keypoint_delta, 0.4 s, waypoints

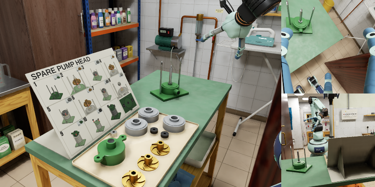R 320 159 849, -1 58 82, 100 -3 3, 142, tips 0 -82 147, 71 41 147, -71 41 147. Base. Camera 1296, 0 42 91, 100 -1 0

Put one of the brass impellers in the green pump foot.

R489505493501495504501514490t500504500i496498500m504498500
